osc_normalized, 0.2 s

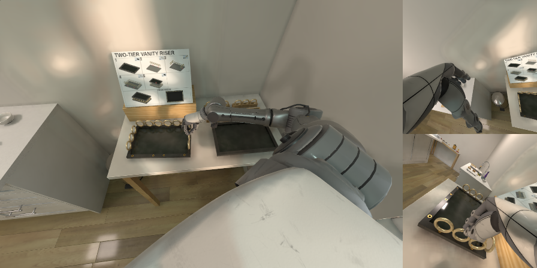R 558 -302 975, 11 15 -98, 63 75 18, 0, tips 18 45 134, 25 56 135, 6 56 136, -11 52 132. L 665 132 1706, 0 0 -100, -100 0 0, 104, tips 9 10 133, 25 -112 135, 7 -113 135, -11 -113 131. Base. Head -38 52. Camera 114 -47 1623, 48 -37 -79, -61 -79 0

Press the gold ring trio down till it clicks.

[0.006, 0.000, -0.032, 0.000, 0.000, 0.000, 1.00, -0.005, 0.008, -0.002, 0.000, 0.000, 0.000, 0.000, 0.000, 0.000, 0.000, 0.000, 0.000, -0.002, 0.001, 0.001, 0.000, 0.000, 0.000, -1.00, 0.000, 0.000, 0.000, 0.000, 0.000, 0.000, 0.000, 0.000, 0.000, 0.000, 0.000, 0.000, 0.000, 0.000, 0.000, 0.000, 0.000]
